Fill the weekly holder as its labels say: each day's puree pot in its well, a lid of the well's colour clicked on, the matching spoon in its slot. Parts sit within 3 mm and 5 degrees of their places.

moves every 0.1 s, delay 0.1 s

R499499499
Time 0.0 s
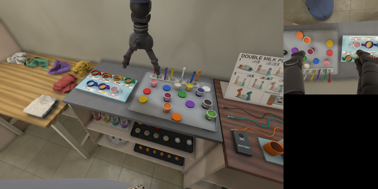C546 R499591384501600500408501538152t500408677i515590678m485590678e589483327 E523546

B500504502
B501513508
B501525515
B501537521
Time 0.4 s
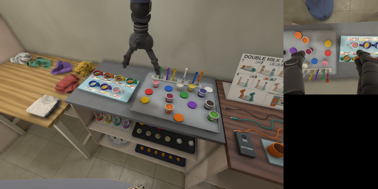C546 R499591385500600500408500538152t500408677i515590678m485590678e590483327 E523546

B502547528
B502555533
B502560536
B502564537
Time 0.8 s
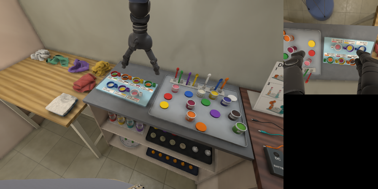C546 R499591385500600500408501538152t500408677i515590678m485590678e589483327 E523546

B502563537
R499499499 B502560536
B502554533
B502547528
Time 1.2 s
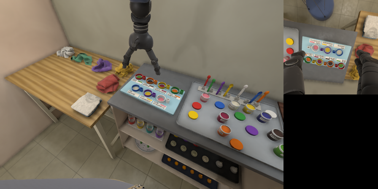C546 R499591384501600500408501538152t500408677i515590678m485590678e594483324 E523546

B501536522
B501524515
B501511507
hold
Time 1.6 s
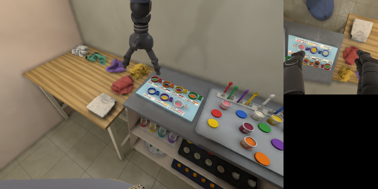C546 R500591384501600499408501538152t500408677i515590678m485590678e592483326 E523546

hold
hold
hold
hold
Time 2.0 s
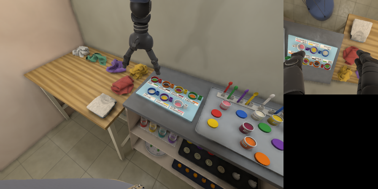C546 R499591385500600500408500538152t500408677i515590678m485590678e589483327 E523546

hold
hold
hold
E495500
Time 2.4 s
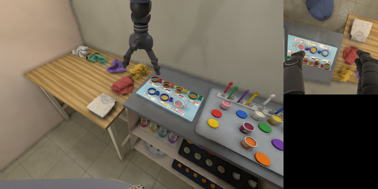C546 R499591385501600500408501538152t500408677i515590678m485590678e589483327 E523546

E474500
E442500
E411500
E390500
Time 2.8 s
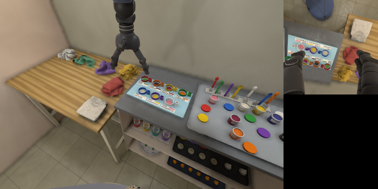C546 R478591383501600500403501525152t500408677i515590678m485590678e575483338 E515546

E387500
E403500
E436500
hold
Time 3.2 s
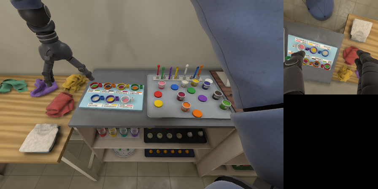C546 R413591357501600500402501480152t500408677i515590678m485590678e519483360 E489546

hold
hold
hold
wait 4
R499500498e498500502
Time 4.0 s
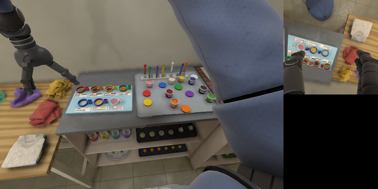C546 R403591350501600500404501473152t500408677i515590678m485590678e510483361 E485546

Re497498504
Re497497505
R500500499e497497505
Re497495506
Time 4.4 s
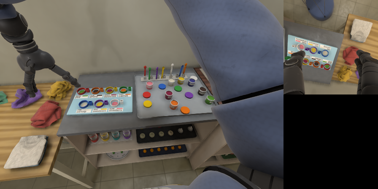C546 R403596350501600500404501472152t500408677i515590678m485590678e509486362 E485546

Re497494506
Re496494506
Re496494506
Re496493506
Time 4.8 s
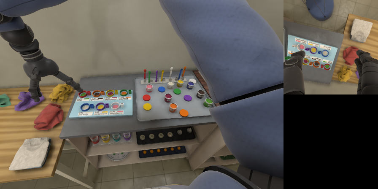C546 R403604350501600500404501473152t500408677i515590678m485590678e508491364 E485546

Re497494505
R499499498e497496505
Re498497504
Re498497503
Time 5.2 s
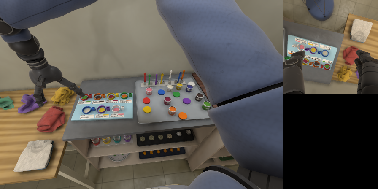C546 R403611350501600500404501472152t500408677i515590678m485590678e506495366 E485546

R500499499
R500498499
hold
hold
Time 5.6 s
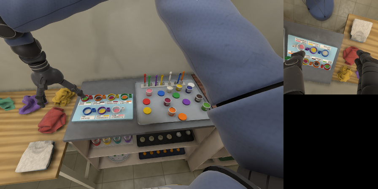C546 R403613350501600500404501472152t500408677i515590678m485590678e506496366 E485546

hold
R508500500t500503500i500497500m500497500
R519501502t500512500i500489500m500489500
R532502504i500488500m500488500
R540503505500499500500t500510499i500489499m500489499e536499513
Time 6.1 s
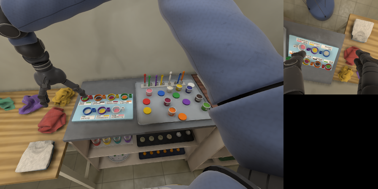C546 R408614351501600500404501473150t500413677i515585679m485585679e510496368 E485546

R547504507t500508499i500490499m500490499e542499513
R551504508500499500500t500507500i500489500m500489500e547501512
R554505508t500506500i500488500m500488500e551503511
R553504508500499499500t500506500i500488500m500488500e550502509
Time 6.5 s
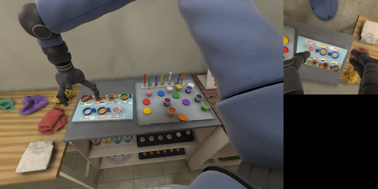C546 R427616354500600500404500471122t500426677i515570678m485570678e529496373 E485546

R553505508500499499500t500507500i500488500m500488500e550503507
R553506507500499499500t500508500i500488500m500488500e551505506
R553505508500499499500t500509500i500488500m500488500e551504503
R553505508500499499500t500509500i500495500m500495500e552504501
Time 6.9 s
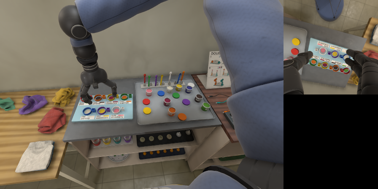C546 R451619358500600500405500470099t500434677i515556678m485556678e551497377 E485546

R553506508500499499500t500509500i500495500m500495500e553506499
R553506508t500509500i500496500m500496500e554507497
R553506508500499499500t500509500e554507494
R552505508500499499500t500499500e554508492
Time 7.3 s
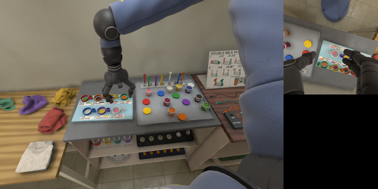C546 R474622362500600500405500468080t500445677i515548678m485548678e574499376 E485546

R552506508500499499500t500503500i500494500m500494500e554509490
R552506508500499499500t500501500i500499500m500499500e554511488
R553507508500499499500t500507500i500497500m500497500e555512485
R553507507500499499500t500503500i500502500m500502500e554512482
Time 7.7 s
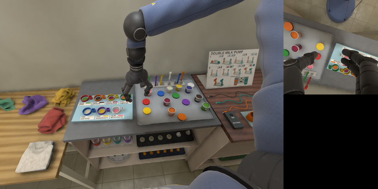C546 R497625366500600500406500467072t500449677i515544678m485544678e598502372 E485546

R554507508500499499500t500503500e554513479
R552506508e553515478
R552507508501499499500e552517476
R553508508e551517473
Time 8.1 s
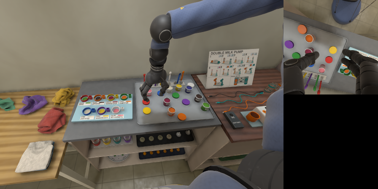C546 R523629371500600500406499465070t500453677i515545678m485545678e627510360 E485546

R552508507500499499500e549518471
R553508508500499499500e548520469
R553508508e546521467
R553509508500499499500e543522466
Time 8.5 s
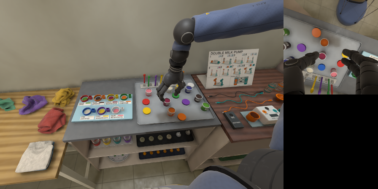C546 R543633375499600500407499464070t500453677i515545678m485545678e643515350 E485546

R553509508e539522466
R552510508501499499500e537523465
R552511508501499499500e534524465
R552511507
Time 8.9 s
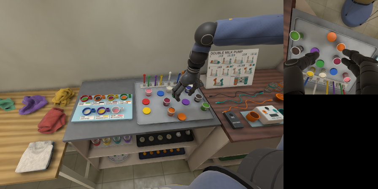C546 R567638379499600499407499462070t500453677i515545678m485545678e661525335 E485546

R551512508501499499500
R551514508
R549515508500499499500e520520471
R548517507
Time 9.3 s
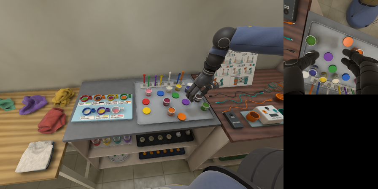C546 R589644383499600500408499461070t500453677i515545678m485545678e674536320 E485546

R542517506501499498500
R535518505
R523517504
R515515502
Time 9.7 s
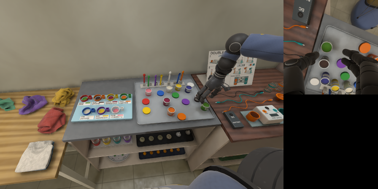C546 R608652386499600499409499459070t500453677i515545678m485545678e680543310 E485546

R507511500
R503508499
hold
R499499499
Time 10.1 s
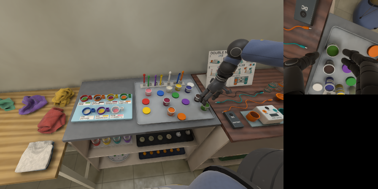C546 R612658387500600500409500459070t500453677i515545678m485545678e680546309 E485546

hold
hold
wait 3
R498497498
R497497498
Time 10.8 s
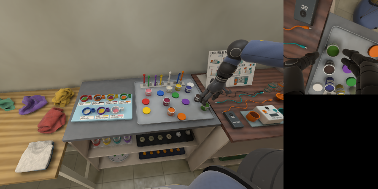C546 R612658387500600500409500459070t500453677i515545678m485545678e680546309 E485546

hold
hold
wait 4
R499506495t500505500i500495500m500495500
R499514493500499500500e502509498
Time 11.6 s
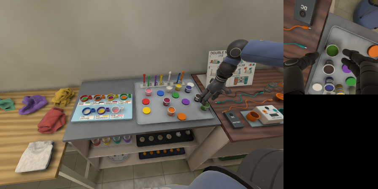C546 R612658387500600500409500459070t500453677i515545678m485545678e680546309 E485546

R499519494t500505500i500495500m500495500e501512500
R499520497t500505500i500495500m500495500e500507501
R499513499t500505500i500495500m500495500
R499505499t500505500i500495500m500495500
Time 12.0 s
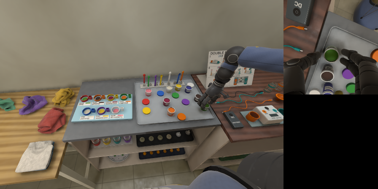C546 R612666385500600500409500459058t500459677i515540678m485540678e680549310 E485546

Rt500506500i500495500m500495500
Rt500506500i500495500m500495500
Rt500506500i500495500m500495500
Rt500506500i500495500m500495500
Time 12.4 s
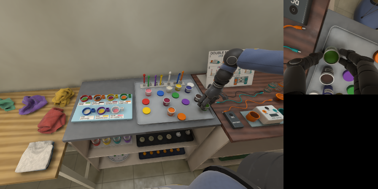C546 R612668385500600500409500459046t500466677i515534678m485534678e680549310 E485546

Rt500500499i500495500m500500499
Rt500504498i500498499m500497499
Rt500509497i500495498m500493498
R499497499t500514497i500493498m500490498
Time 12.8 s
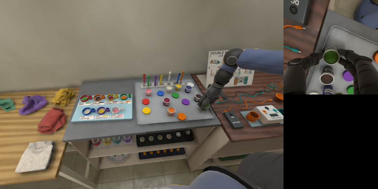C546 R612668385500600500409500459043t500467676i515531678m485533678e680549310 E485546

R498489499t500513497i500492498
R496479499500498500500i500491498m500490498
R487472500500496500500
R477468500500494500500
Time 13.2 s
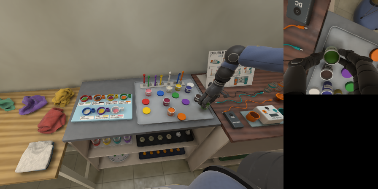C546 R610663385500600500410500457041t500469676i515531678m485533678e680549309 E485546

R464471502500493500500
R454476503500492500500
R447482504500492500500e476476538
R445488504499492500500e471474542
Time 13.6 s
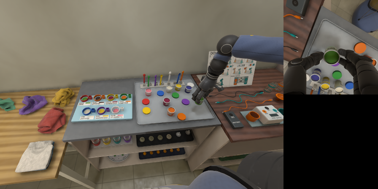C546 R594652387500600501415500447041t500469676i515531678m485533678e676544318 E485546

R446491504500491500500e471479539
R446494503500491501500e470484537
R445495503500492501500
R445496503500492501500
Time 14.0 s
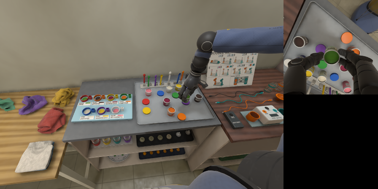C546 R571649388501600500422501437041t500469676i515531678m485533678e662533336 E485546

R445497503500491501500e463490536
R445498503500491501500e460490535
R445498504500492501500e457491534
R445498504500492501500e457494532
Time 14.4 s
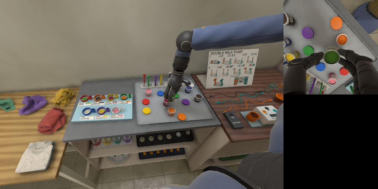C546 R547649390500600500431500427041t500469676i515531678m485533678e644527353 E485546

R445498503500492501500e457496530
R446498502500492501500e457497527
R445498503501491500500e455496526
R445498503501491500500e454497524
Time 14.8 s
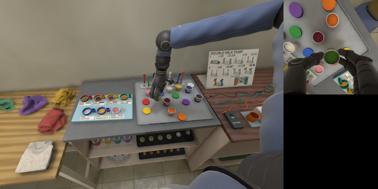C546 R524649392500600499441500419041t500469676i515531678m485533678e624524367 E485546

R445498504500492501500e453499522
R446498503500492501500e455499519
R445498503500491501500e451501518
R446498503501492500500e452502516
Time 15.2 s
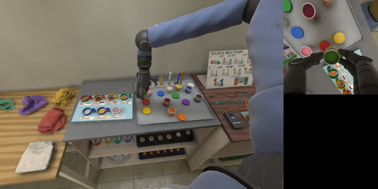C546 R501649393500600500452500412041t500469676i515531678m485533678e601522377 E485546

R446498503501492500500e451502514
R445498503500491501500e450501511
R445498503500491501500e451501509
R447498503501492501500e451502507
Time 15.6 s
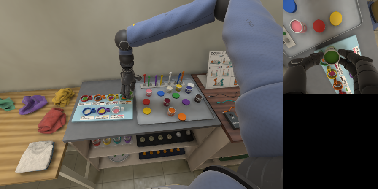C546 R477649395500600499464500407041t500469676i515531678m485533678e579522383 E485546

R445498503501492501500e449502505
R446498503501492500500
R445498503501491500500
R445498503500491501500
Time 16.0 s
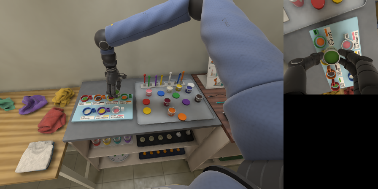C546 R454648397501600500475500403041t500469676i515531678m485533678e556521385 E485546

R446499503500492501500e449504497
R446499503501492501500
R445499503501492500500
R446501503501492500500
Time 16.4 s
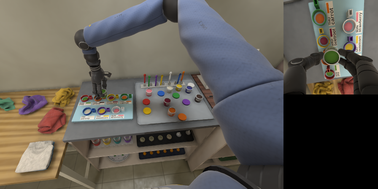C546 R431649399500600499488499401041t500469676i515531678m485533678e533523383 E485546

R445502503501491501500
R448503503501492501500e447509486
R453504503501493501500e451509485
R460505502501494501500
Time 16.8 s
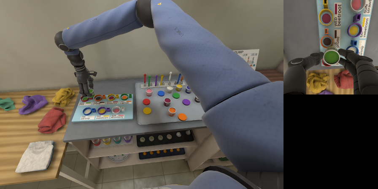C546 R408650401500600499500499400041t500469676i515531678m485533678e510526378 E485546

R470507501501495500500
R477509501501496500500e474518491
R486509500e486518496
R494507500
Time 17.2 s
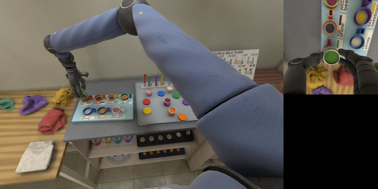C546 R395655402501600499507499400041t500469676i515531678m485533678e494532372 E485546

R498503499
hold
hold
hold
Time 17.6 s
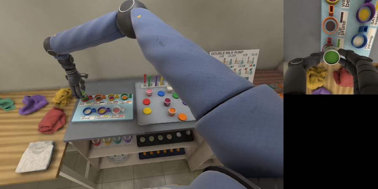C546 R394656402500600500507500400041t500469676i515531678m485533678e493533372 E485546

hold
hold
R501499499
hold
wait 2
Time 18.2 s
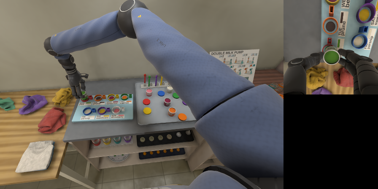C546 R395656402500600500507500400041t500469676i515531678m485533678e494533372 E485546

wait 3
R498501503500500501500
R496504507
R497506506500500501500
R499507501
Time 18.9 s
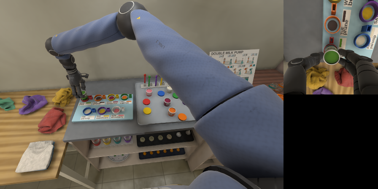C546 R393658404499600500507500400041t500469676i515531678m485533678e493535372 E485546

R501507499
R500507498
R500507499
R500508499
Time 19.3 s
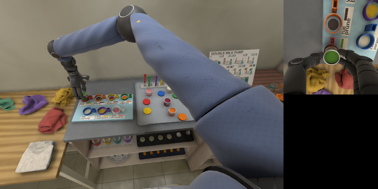C546 R393662404499600500507500400041t500469676i515531678m485533678e493537372 E485546

R500506499
R500503499
R500500499
hold
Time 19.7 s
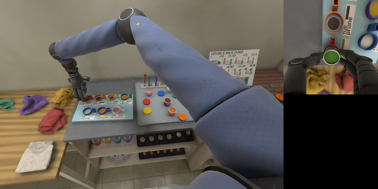C546 R393664404499600500507500400041t500469676i515531678m485533678e492539372 E485546

hold
Rt500506499i500495499m500495499
Rt500499500i500499500m500499500
Rt500499500i500502500m500502500
R500498499t500498500i500503500m500503500
R500497499t500497500i500504500m500504500
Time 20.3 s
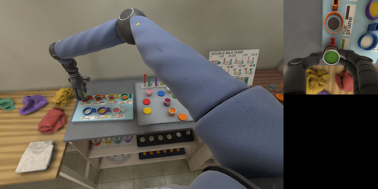C546 R393664404499600500507500400044t500467677i515532678m485534678e492539372 E485546

R500494499t500491500i500508500m500507500
R500486498t500487500i500511500m500510500
R502480498m500508500
R515478499
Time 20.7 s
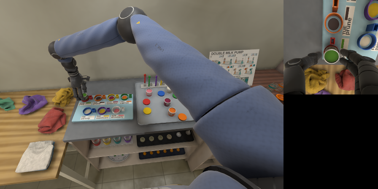C546 R394662404499600500507500400059t500459677i515540678m485541678e493538372 E485546

R531480499
R545485500e542484515
R552490500i500501500
R555494499
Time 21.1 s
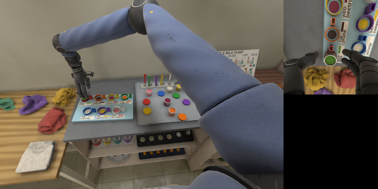C546 R405654405498600500507501400069t500453677i515545678m485545678e506530377 E485546

R555496499
R555497499499500499500
R554498499e549495508
R554499498e546493505
